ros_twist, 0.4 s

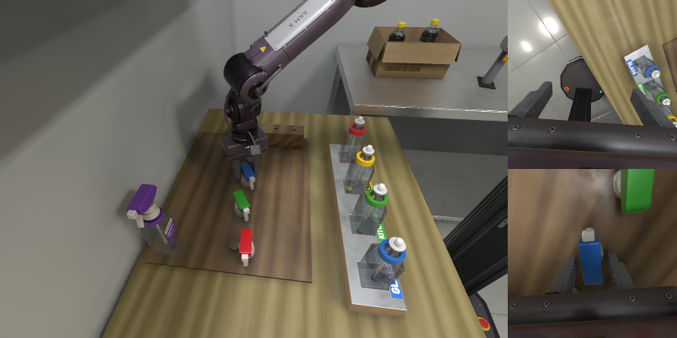R 371 -645 55, 0 0 -100, 90 -43 0, 42. L 441 -51 385, 0 0 -100, 0 -100 0, 110. Base. Camera 723 -284 562, -52 -49 -70, -67 74 -2

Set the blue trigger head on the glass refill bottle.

right_twist: {linear: {x: -0.003, y: 0.002, z: -0.001}, angular: {x: 0.00, y: 0.00, z: 0.00}}
right_gripper: {position: 0.002}
left_twist: {linear: {x: 0.000, y: 0.000, z: 0.000}, angular: {x: 0.00, y: 0.00, z: 0.00}}
left_gripper: {position: 0.110}
cmd_vel: {linear: {x: 0.000, y: 0.000}, angular: {z: 0.000}}
